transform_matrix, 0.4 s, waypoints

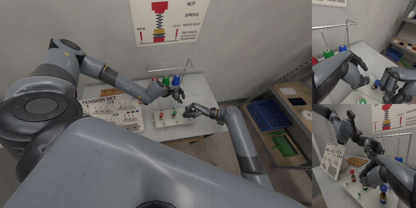R 396 -50 151, -46 59 -67, 61 75 25, 0, tips 16 41 123, 24 50 124, 6 44 69, -13 41 61. L 474 0 179, -10 -66 -75, -99 -4 16, 8, tips 17 -29 124, 25 -64 124, 6 -44 75, -13 -40 67. Base. Head 22 62. Camera 110 24 741, 44 17 -88, 37 -93 0
right matrix: -0.652 0.605 -0.457 0.396 0.287 0.755 0.590 -0.050 0.702 0.254 -0.665 0.151; gripper: 0.000; thumb: 0.016 0.041 0.123; index: 0.024 0.050 0.124; middle: 0.006 0.044 0.069; ring: -0.013 0.041 0.061
left matrix: 0.134 -0.986 -0.100 0.474 -0.754 -0.036 -0.656 0.000 0.643 0.163 -0.748 0.179; gripper: 0.008; thumb: 0.017 -0.029 0.124; index: 0.025 -0.064 0.124; middle: 0.006 -0.044 0.075; ring: -0.013 -0.040 0.067
base: 0.000 0.000 0.000
head: 0.380 1.083

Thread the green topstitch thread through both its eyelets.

right matrix: -0.414 0.692 -0.591 0.380 0.211 0.705 0.677 -0.064 0.885 0.155 -0.438 0.154; thumb: 0.017 0.044 0.123; index: 0.023 0.047 0.123
left matrix: 0.098 -0.991 0.091 0.452 -0.693 -0.134 -0.708 -0.030 0.714 0.006 -0.700 0.216; ring: -0.013 -0.040 0.066
